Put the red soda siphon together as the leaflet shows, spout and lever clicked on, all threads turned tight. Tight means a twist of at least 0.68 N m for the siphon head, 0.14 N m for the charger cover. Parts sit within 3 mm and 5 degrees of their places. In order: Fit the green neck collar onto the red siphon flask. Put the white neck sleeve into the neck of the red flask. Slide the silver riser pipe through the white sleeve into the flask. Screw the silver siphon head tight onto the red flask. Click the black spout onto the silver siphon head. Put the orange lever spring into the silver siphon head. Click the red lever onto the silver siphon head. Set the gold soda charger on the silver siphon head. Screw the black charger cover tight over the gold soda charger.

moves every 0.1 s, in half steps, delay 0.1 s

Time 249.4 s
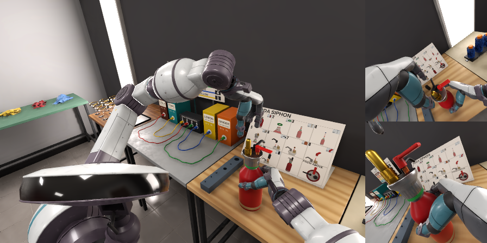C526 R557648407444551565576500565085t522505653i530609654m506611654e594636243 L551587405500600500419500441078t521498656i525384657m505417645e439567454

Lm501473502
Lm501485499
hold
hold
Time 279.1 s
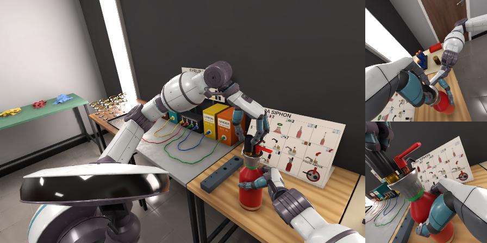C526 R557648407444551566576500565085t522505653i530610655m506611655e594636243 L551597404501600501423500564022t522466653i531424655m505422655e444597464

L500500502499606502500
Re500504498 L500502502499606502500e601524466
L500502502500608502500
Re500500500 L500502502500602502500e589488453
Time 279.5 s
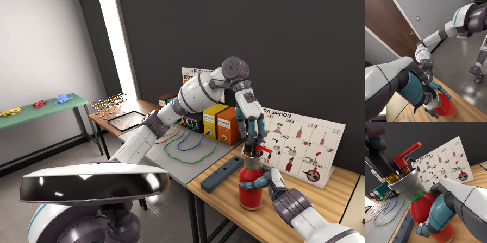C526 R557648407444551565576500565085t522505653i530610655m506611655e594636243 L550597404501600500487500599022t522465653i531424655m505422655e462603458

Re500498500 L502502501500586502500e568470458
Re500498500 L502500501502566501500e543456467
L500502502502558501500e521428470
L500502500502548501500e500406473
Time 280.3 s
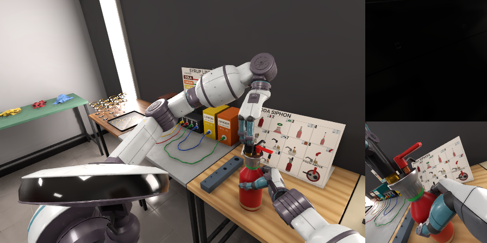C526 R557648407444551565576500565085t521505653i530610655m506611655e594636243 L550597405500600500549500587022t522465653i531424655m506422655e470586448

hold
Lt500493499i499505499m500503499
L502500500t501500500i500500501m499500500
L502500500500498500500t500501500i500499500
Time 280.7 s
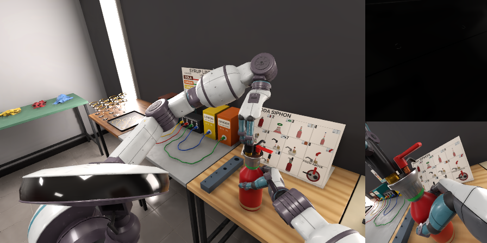C526 R557648407444551565576500565085t521505653i530610655m506611655e594636243 L550597405500600500549500587024t523467653i530422655m505421655e470586448

L502502500500496500500m500499500
L500502500500470500500t499501500i500500499e469496516
L500500500500430500500t500501500i500498500m501498500
L498498500500402500500t500505500i500494500m500494500e400482544
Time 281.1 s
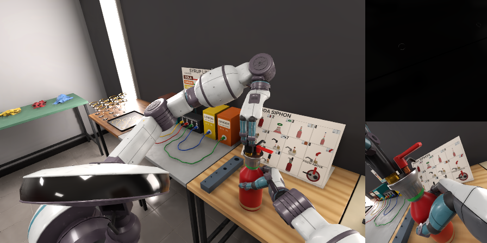C526 R557648407444550565576500565085t521505653i530610655m506611655e594636243 L551597404499600501529499596028t522468653i531421655m506419655e465585451

L498498500500394498500t500508500i500488500m500491500
L500498498500394498500t499506500e385472535
L501498498497394497500t499502500i499495500m500497500
L501498498497394497500t499498500i499500500e388458516
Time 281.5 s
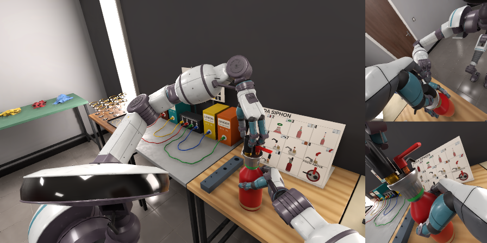C526 R557648407444551565576500565085t521505653i530609655m506611655e594636243 L551597404498600501457498590044t522475653i531410655m506411655e444579458

L501498498497394497500
L501496498499398496500i500501500e406434488
L501498498499404496500
L501498498501408496500e441418463
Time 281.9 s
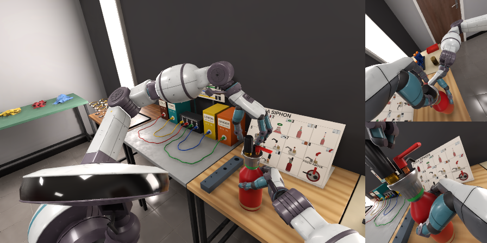C526 R557648407444551565576500565085t521505653i530609655m506611655e594636243 L551597404498600500408499540041t521473653i530411655m506411655e426567457

L502500500501410498500
L502500500501412498500e487440464
Rt502531498m500488499 L502500500502412500500e516466475
L504502501502410500500e543484483
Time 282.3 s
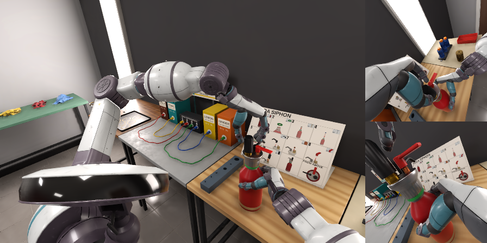C526 R557648407444551565576500565085t521505653i530609655m506611655e594636243 L551597404499600499402499479041t521473653i530411655m506411655e423555450

L504500501502404500500e571502488
L504502501502398501500e598524496
L503502503502394501500e619534491
L503502503503394503500
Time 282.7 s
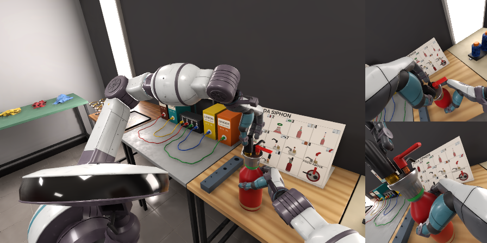C526 R557648407444551565576500565085t521505653i530609655m506611655e594636243 L552597404501600498439499421041t521473653i530411655m506411655e440559448

L502500500505424503500
L501498498505464503500
L498500500
hold
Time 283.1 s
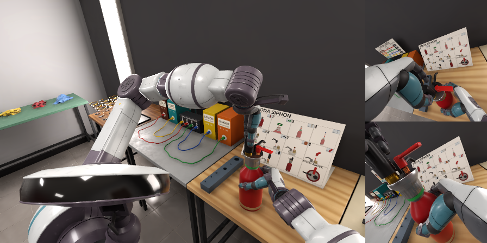C526 R557648407444551566576500565085t522505653i530609655m506611655e594636243 L552597404500600500469500405041t521473653i530411655m506411655e449556443

hold
Lt500497500i500503500m500504500
Lt500494500i500506500m500506500
Lm500506500
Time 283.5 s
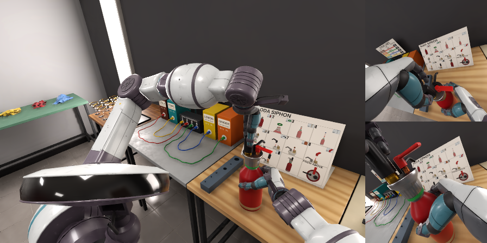C526 R557648407444551566576500565085t522505653i530609655m506611655e594636243 L552597405500600500469500405035t521470653i530414655m506415655e449556443

L500500500t500495500i500506500m500506500
Lt500500499i500506500m500506500
Lt500501500i500506500m500506500
Li500506500m500501499
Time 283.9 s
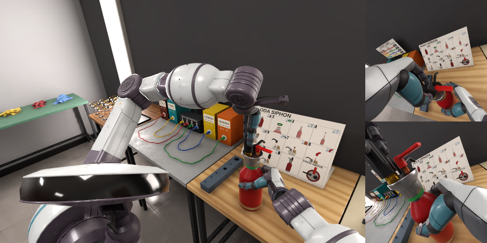C526 R557648407444551566576500565085t522505653i530609655m506611655e594636243 L552597404500600500469500405027t521469653i530421655m505421656e449556443

Li500506500
Lt500498500i500502500m500503499
Lt501490498i500505498m500506499
Lt501485496i500508496m501507498
Lt501483496i499509497
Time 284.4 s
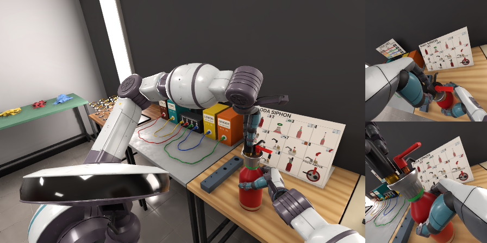C526 R557648407444551566576500565085t522505653i530609655m506611655e594636243 L552597405500600500469500405024t522467653i530425654m505422655e449556443

L500500500500508500500i499510497m501507497
L500500498500540500500
L499500496500570498500
L498500499500584498500
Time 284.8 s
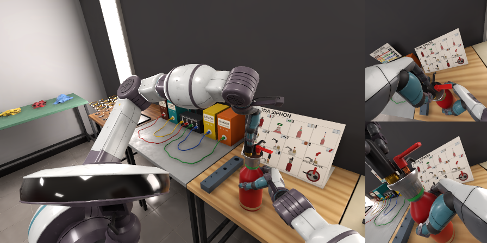C526 R557648407444551566576500565085t522505653i530609655m506611655e594636243 L553597404499600501446500416023t522467653i530425654m506422655e445560448

L496500499498586499500t501482495i500511496m500508497e445558551
L497498497498586499500t501480495i500512496m500509497
L497498495498586499500t501478494i500513496
L496498499498588499500e467570541
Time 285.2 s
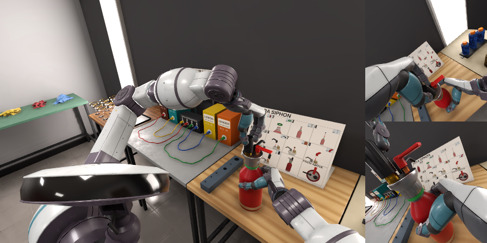C526 R557648407444551566576499565085t522505653i530609655m506611655e594636243 L552597403499600501408500461022t522466653i530425654m505422655e437573457

L496500501498588499500
L496500499498586499500t501479494
L496500499498586499500e503562522
L496498499498586499500
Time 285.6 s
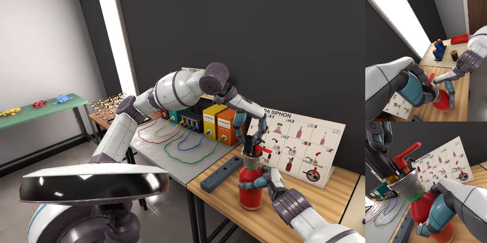C526 R557648407444551566576500565085t522505653i530609655m506611655e594636243 L551598403500600501402500520022t522466653i531426655m505422655e435585463

L496498501498586500500
L496500501496586501500
L496500501499588502500e561546495
L496500501499588502500
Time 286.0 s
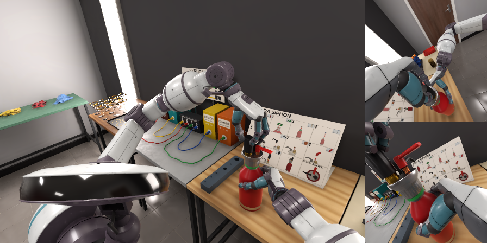C526 R557648407444551566576500565085t522505653i530609655m506611655e594636243 L550598403501600500431500572022t522466653i531426655m505422655e444596463

L496500501500586502500e575524479
L499500502499586502500
L499500502500586502500e585510468
L499500502500588502500
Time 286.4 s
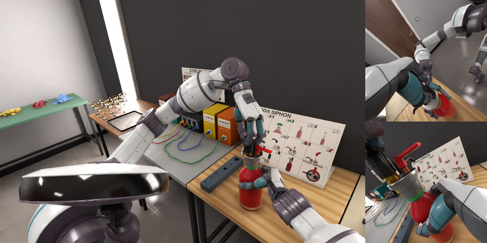C526 R557648407444551566576500565085t522505653i530609655m506611655e594636243 L550597404501600499484501599022t521466653i531426655m505422655e459601459

L499500502502584501500e577492460
Re500498500 L499500502503572503500e557472463
L500500500503562503500e531440467
L498500500502552501500e506416474
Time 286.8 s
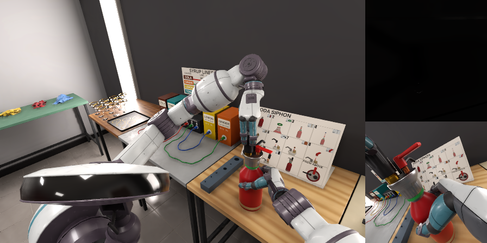C526 R557648407444551566576500565085t522505653i530609655m506611655e594636243 L549598404501600499536500593022t521466653i531426655m505422655e470596452

L500500500502532501500e495428481
hold
Lt501482495i499510496
Lt501480495i499511496
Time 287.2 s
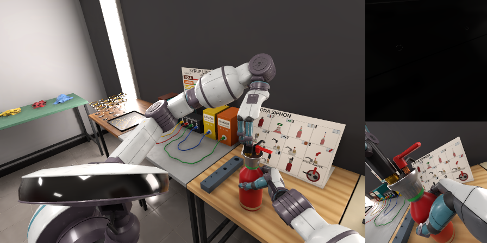C526 R557648407444551566576499565085t521505653i530609655m506611655e594636243 L549597405500600500548500588022t521466653i531426654m505422655e469588449

Lt501486496i499508497m501507497
Lt500493499i500504499m500503499
Lt500499500i501500500m500499500
Lt500499500i500499500
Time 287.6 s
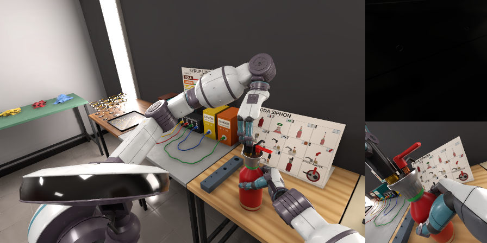C526 R557648407444551566576500565085t521505653i530609655m506611655e594636243 L549597405500600500548500588025t521469654i531425655m505421655e469587449

L500500500500498500500t500500499i500499500m500499500
L500500498500478500500i500499500m500499500
L500500498500446500500t500501500i500498500m500498500e449492525
L498500499500422500500t500504500i500494500m500494500
L498498499498414500500t500508500i499488500m500491499e415490538
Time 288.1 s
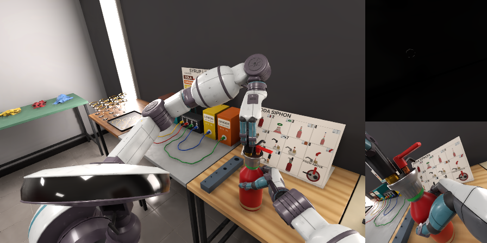C526 R557648407444551566576500565085t522505653i530609654m506611655e594636243 L550598404499600501519499598030t521470653i531422655m505419655e461586453

L501496496498414499500i499489500
L503496495498414499500t500502500e408476527
L501498496500412498500t500498500
L501498498499412496500t500497500
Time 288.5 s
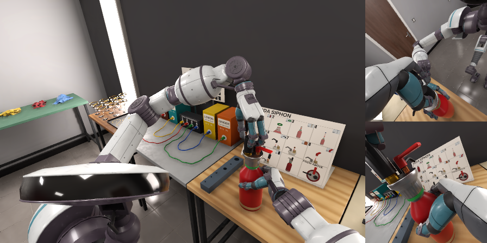C526 R557648407444551566576500565085t522505653i530609654m506611655e594636243 L550598403498600501460498591044t521476653i530412655m505411654e444582459

L501498498499414496500t500497500m501500500e421482514
L504498499499414496500e434482508
L505498497500414498500e452490506
L504498499500412498500e470494503
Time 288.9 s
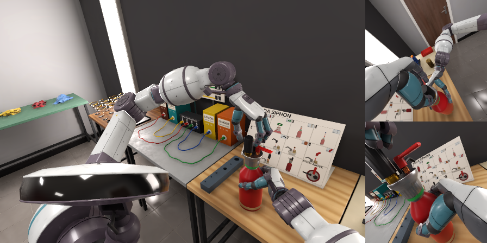C526 R557648407444551566576500565085t522505653i530609654m506611655e594636243 L551598403498600500415498552041t521473653i530411655m506411654e432578461

L504500499500414498500e488502503
L504498501501414498500e504498499
L504500501501414498500e523498494
L506498500501412498500e536492489
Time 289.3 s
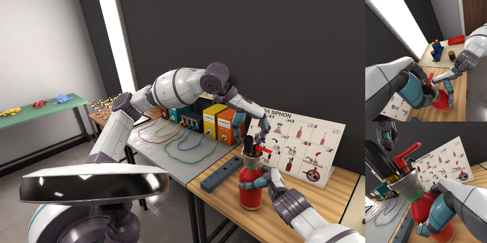C526 R557648407444551565576500565085t522505653i530609654m506611655e594636243 L551598403499600499400499494041t521473653i530411655m506411654e432578460

L504500501502412500500e550492485
L504498501502414501500
L504500501502414501500
L502498501502412501500
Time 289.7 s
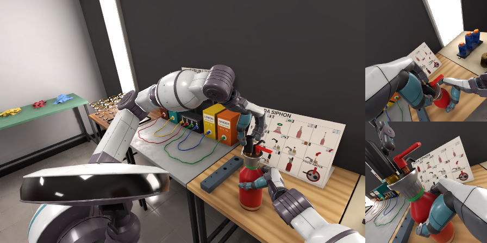C526 R557648407444551565576500565085t522505653i530609654m506611655e594636243 L552598404500600498421499439041t521473653i530411655m506411654e442573456

L502498501502412501500e555438449
L503498503502414501500e554436443
L500498502505434503500
L500500502505466503500
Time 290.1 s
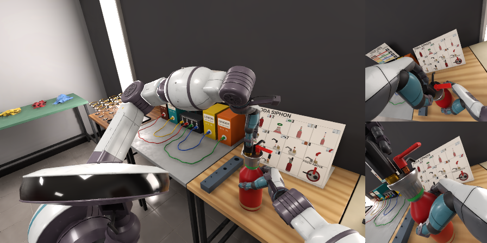C526 R557648407444551566576500565085t522505653i530609654m506611655e594636243 L552598404500600499466499406041t521473653i530411655m506411654e451562446

hold
L499500502
hold
hold
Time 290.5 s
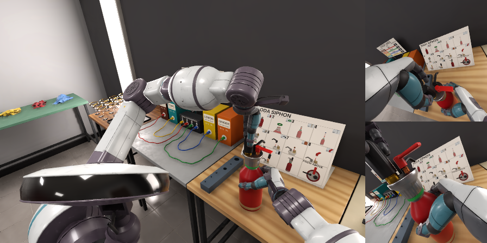C526 R557648407444551566576500565085t522505653i530609654m506611655e594636243 L552597405500600500470500405041t521473653i530411655m506411654e453561445

hold
Lt500497500i500504500m500503500
Lt500496500i500505500m500504500
Lt500496500i500505500m500504500
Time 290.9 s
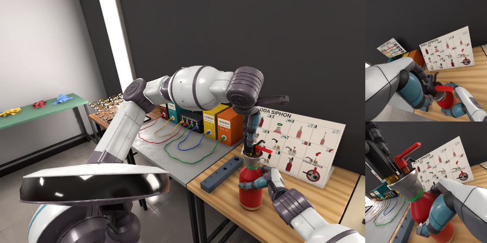C526 R557648407444551566576500565085t522505653i530609654m506611655e594636243 L552597405500600500470500405036t521470653i530414655m506414654e453561445

Lt500496500i500505500m500504500
Lt500497500i500505500m500504500
Lt500501500i500505500m500504500
Lt500502500i500505500m500504500
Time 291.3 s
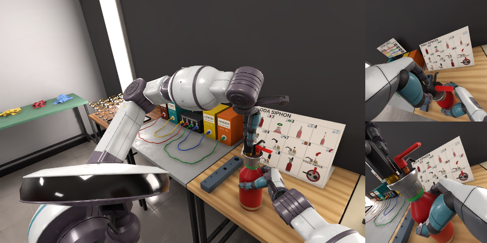C526 R557648407444551566576500565085t522505653i530609654m506611655e594636243 L552597405500600500470500405028t522468653i530420655m506419654e453561445

Li500505500m500504500
Li500501500m500501500
Lt500492498i500504498m500501499
Lt501485497i500508497m500503498
Lt501481496i500512496m500505498
L500500498500526498500
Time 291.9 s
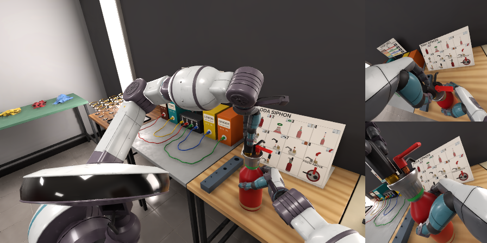C526 R557648407444551566576500565085t522505653i530609654m506611655e594636243 L552598405500600500470500405024t522466653i530424654m506421654e453561445

L500500498500566498500t501482496i499512496m500507498e452532539
L498500500498594500500t502482495i499513496m500508498
L496500501498604500500t502481495e430564559
L498500500498608499500t501481495
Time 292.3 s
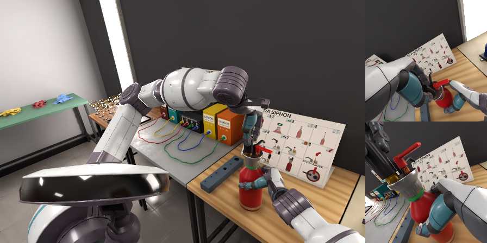C526 R557648407444551566576500565085t522505653i530609654m506611655e594636243 L552598404499600501424499435022t523466653i530425654m505422654e443570454

L498500499497608497500
L498500500497606497500e469582541
L497500503497602497500
L498500500498602499500
